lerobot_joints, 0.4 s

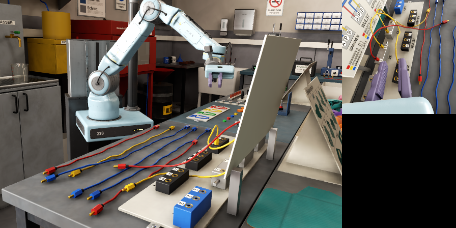R joints -49 31 -11 95 -84 66 -82, 589 260 239, 71 -47 -52, -56 -83 -2, 21. Torso joints 521. Camera 1506 -349 393, -87 43 -24, 43 90 4
{"j1.pos": -49.1, "j2.pos": 31.4, "j3.pos": -10.5, "j4.pos": 95.3, "j5.pos": -84.2, "j6.pos": 66.4, "j7.pos": -81.5, "grip.pos": 30, "t1.pos": 521.1}

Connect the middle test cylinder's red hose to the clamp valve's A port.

{"j1.pos": -40.9, "j2.pos": 34.8, "j3.pos": -9.2, "j4.pos": 81.8, "j5.pos": -59.5, "j6.pos": 89.8, "j7.pos": -91.6, "grip.pos": 30, "t1.pos": 521.1}
